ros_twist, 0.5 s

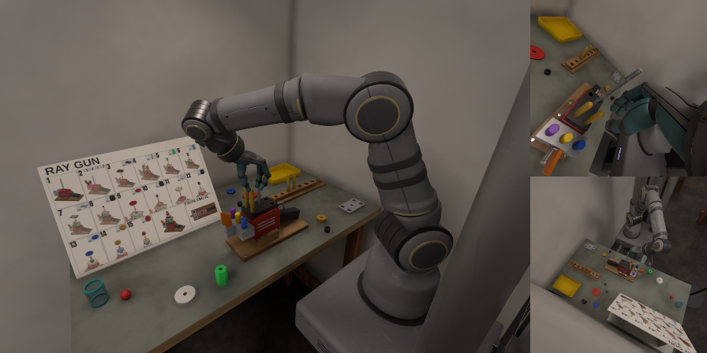R 385 141 206, 0 -2 -100, -12 -99 2, 17, tips 13 25 105, 20 53 106, 5 55 105. Base. Camera -79 437 507, 73 -52 -45, -59 -80 -3

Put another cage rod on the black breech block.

twist: {linear: {x: -0.005, y: -0.191, z: 0.012}, angular: {x: 0.04, y: 0.00, z: 1.51}}
gripper: {position: 0.030}
thumb: {thumb_x: 0.000, thumb_y: -0.003, thumb_z: 0.000}
index: {index_x: 0.000, index_y: 0.002, index_z: 0.000}
middle: {middle_x: 0.000, middle_y: 0.000, middle_z: 0.000}
cmd_vel: {linear: {x: 0.000, y: 0.000}, angular: {z: 0.000}}
